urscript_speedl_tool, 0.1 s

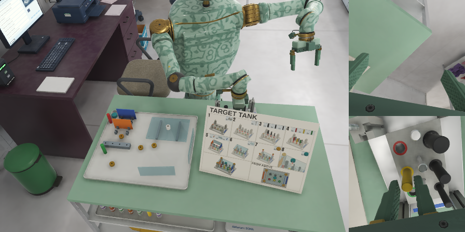R 220 970 901, 1 100 -1, 7 1 100, 23. L 550 825 1053, 8 92 -38, 98 0 21, 110. Base. Camera 1056, -6 73 68, 100 8 0

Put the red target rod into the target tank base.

speedl(in_tool([0.009, 0.000, -0.138, -0.03, 0.01, 0.00]), a=5) # right
rq_move(203) # right
speedl(in_tool([0.000, 0.000, 0.000, 0.00, 0.00, 0.00]), a=5) # left
rq_move(0) # left
set_base([0.000, 0.000, 0.00])
